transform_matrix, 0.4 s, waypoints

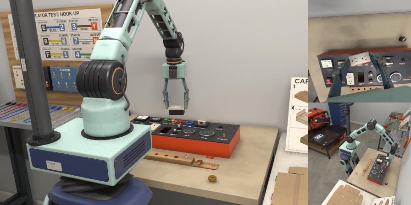R 589 15 136, 1 -1 -100, 21 -98 1, 71. Base. Camera -700 -516 560, 86 43 -28, 43 -90 -6
matrix: 0.978 0.207 0.008 0.589 0.207 -0.978 -0.007 0.015 0.007 0.008 -1.000 0.136; gripper: 0.071
base: 0.000 0.000 0.000

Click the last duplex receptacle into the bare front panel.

matrix: 0.532 0.847 0.003 0.513 0.847 -0.532 -0.002 0.014 0.000 0.003 -1.000 0.137; gripper: 0.059
